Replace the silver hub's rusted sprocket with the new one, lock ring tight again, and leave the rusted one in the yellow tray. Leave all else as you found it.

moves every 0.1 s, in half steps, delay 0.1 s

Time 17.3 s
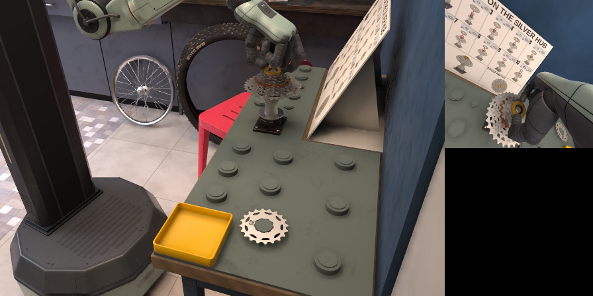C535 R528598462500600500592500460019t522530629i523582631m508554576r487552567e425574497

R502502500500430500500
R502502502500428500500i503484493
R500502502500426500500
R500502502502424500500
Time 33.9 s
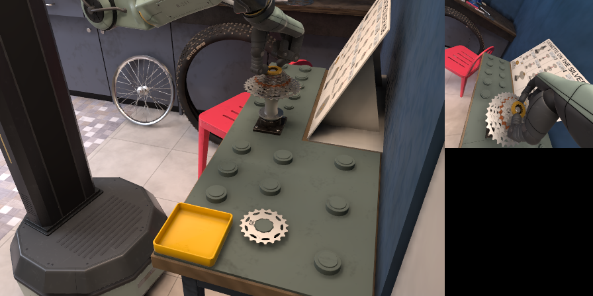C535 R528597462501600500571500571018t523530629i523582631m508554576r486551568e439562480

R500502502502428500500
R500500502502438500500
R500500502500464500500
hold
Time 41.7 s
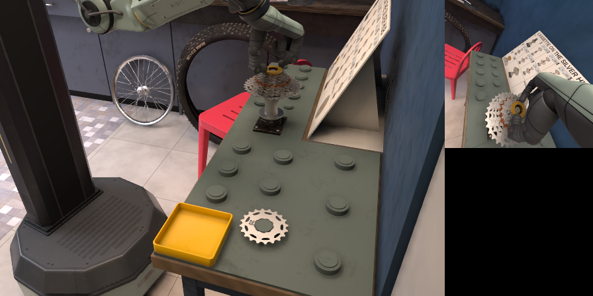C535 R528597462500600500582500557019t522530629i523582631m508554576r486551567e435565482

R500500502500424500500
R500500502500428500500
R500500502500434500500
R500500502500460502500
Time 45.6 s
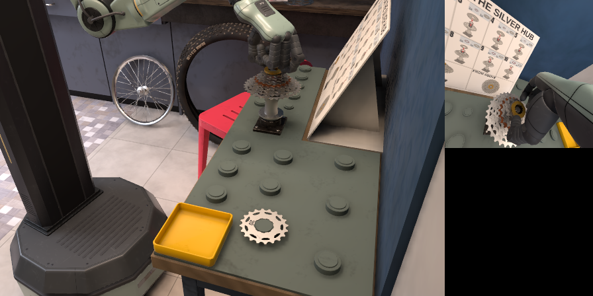C535 R527597462501600501563500422024t522526629i523586630m508553589r486548579e428574502

R502500502500574502500
R502502502498578504500
R502500502498580504500
R500500502500580502500
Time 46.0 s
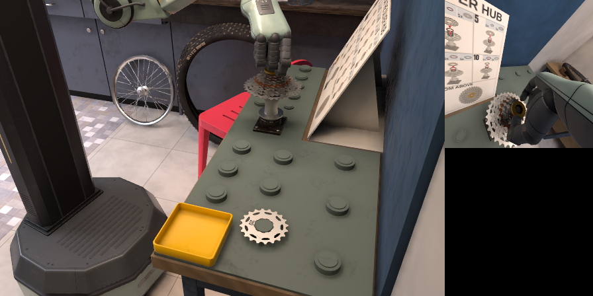C535 R528597462501600500516500401024t522526629i523586630m508553589r486548579e436569504

R500500502500580502500
R500498502500556504500
R500498500500522504500
hold
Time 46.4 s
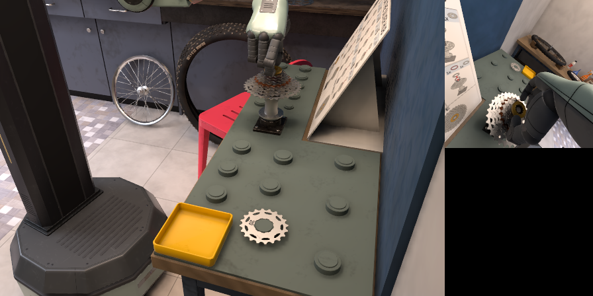C535 R528597462501600500468500405024t522526629i523586630m508553589r486548579e449560504

hold
R500498502t500501499
Rt500505499i500496500
Ri500495500
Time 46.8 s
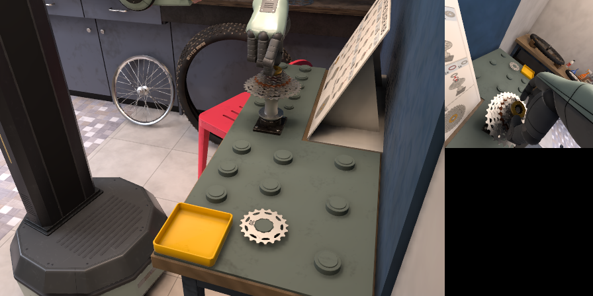C535 R528597462500600500468500405023t522527629i523586630m508553589r486548579e450559504

Rt500504500
Ri501496500
Rt500501499i500496498
Rt501507497i502491496m500500496r500500497
Rt501513495i502486494r500500496
Rm500500496
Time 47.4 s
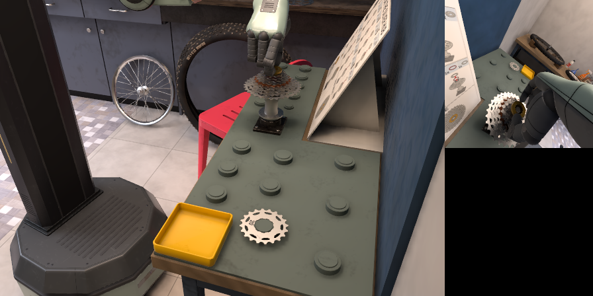C535 R528597462500600500468500405019t522530628i523582630m508553588r486548579e450559504

R500500500500476500500t501515495i503485494m500500496r500500497
R500500500500442500500m500500496r500500497
R500500500500422500500i503484494m500500496r500500497
R500502500500418500500m500500496r500501497
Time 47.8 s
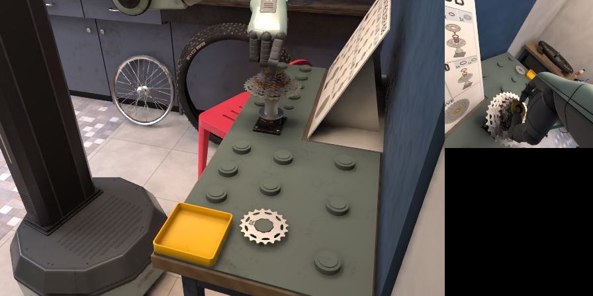C535 R528597462500600500489500401018t522530629i523582631m508553583r486548574e445563504

R500502500500420500500m500500496r500501497
R500502500500422498500
R500502500500424498500m500501497r500501497
R500502500500426500500
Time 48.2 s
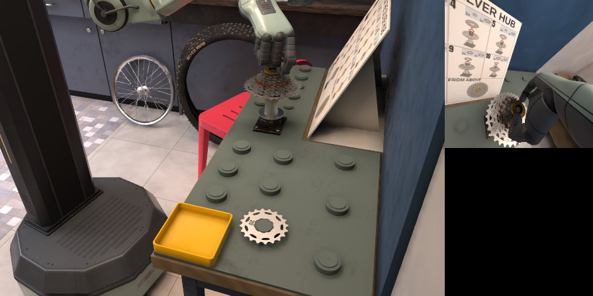C535 R528597462500600500549500413018t521530629i523582631m508553578r486549571e431572503

R500502500500426500500
R502502500502428498500r500502499
R502502500502430498500
R500502500500428500500
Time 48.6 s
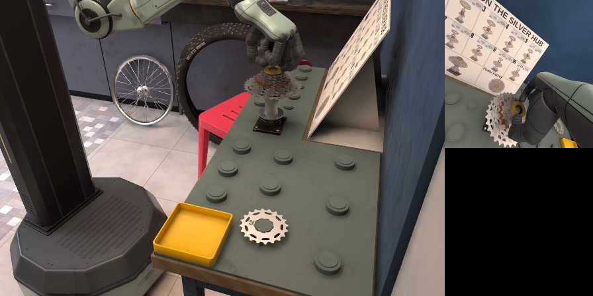C535 R528597462500600500588500453019t521530629i523582631m508554576r486551568e425574498

R502502500500428500500
R502502500502428500500
R502502500502428500500
R502502500500426500500
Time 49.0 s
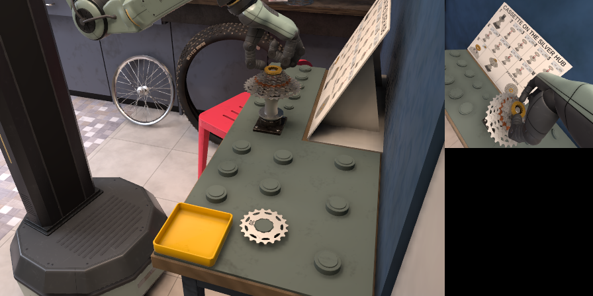C535 R528597462500600500600500507019t521530629i523582631m508554576r486552568e427572491

R502502502500424500500
R502502502502422500500
R502502502502420502500
R502502500500422502500
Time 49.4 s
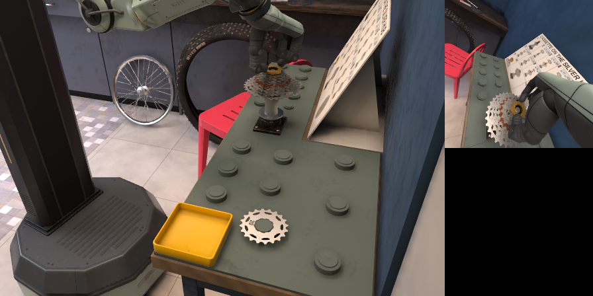C535 R528597462501600500579500562019t521530629i523582631m508554576r486552568e436564482

R500502500500422502500
R500502502500444500500
R500500502500476500500t503515494i502485493
hold
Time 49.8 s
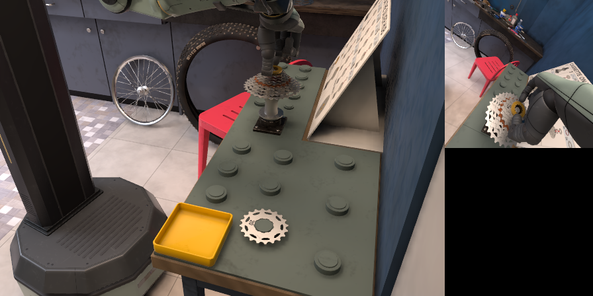C535 R528597462501600500534499594019t522530629i523582631m508554576r486552568e449551475

hold
hold
R500502500
hold
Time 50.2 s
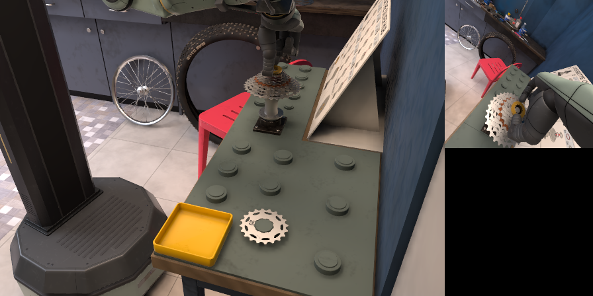C535 R528597462501600500533499594019t523530629i523582631m508554576r486552568e449551475

hold
R500494500
R500486500
R500480500
R500478500
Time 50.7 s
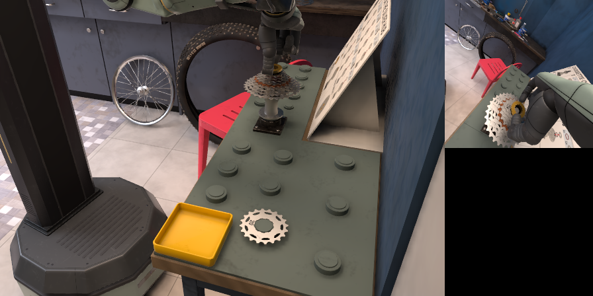C535 R528596462500600500534500594019t523530629i523582631m508554576r486552568e449551475

R500476494500504502500
R503476484500508502500
R503486464500518500500
R504496448500528500500
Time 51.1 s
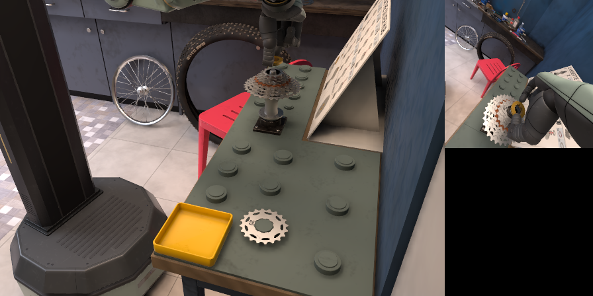C535 R529590460500600500538500592019t523530629i523582631m508554576r486552568e449549472

R504502440500532500500
R506508438500534498500
R506518442500534498500
R506528450500534500500
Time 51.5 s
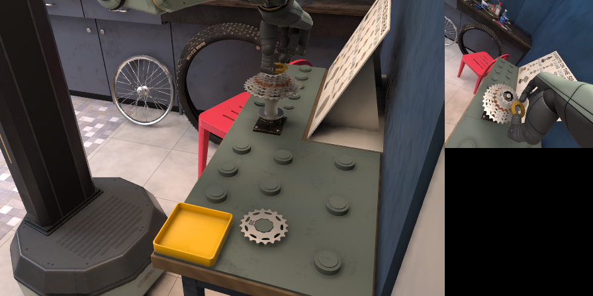C535 R530591448500600500557500582019t523530629i523582631m508554576r486552568e447549468

R503536460500534500500
R503542468498534498500
R501550472498534498500
R503554474498534498500
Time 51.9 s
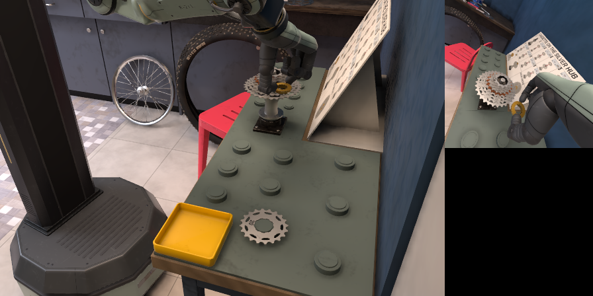C535 R531598438500600501577500564019t523530629i523582631m508554576r486552568e443551467

R503558474498534498500
R503558472498534500500
R501560472498534500500
R503558474498534498500
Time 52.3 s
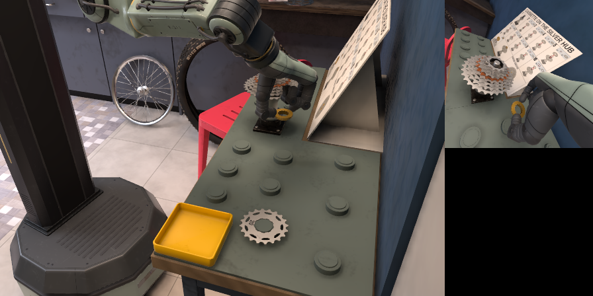C535 R531611432500600501591500542019t523530629i523582631m508554576r486552568e439555468

R503556480498530498500
R501550484498522498500
R500540490498512498500
R500532498
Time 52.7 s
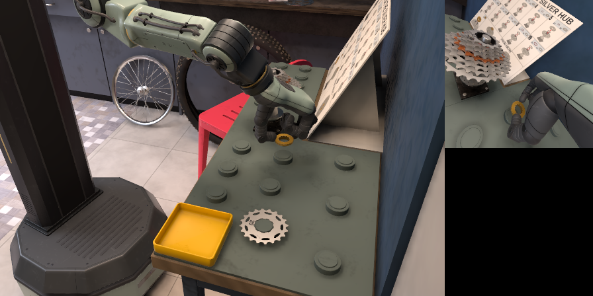C535 R532623427500600501598500521019t523530629i523582631m508554576r486552568e437558470

R500522502
R500516502
R500508500
hold
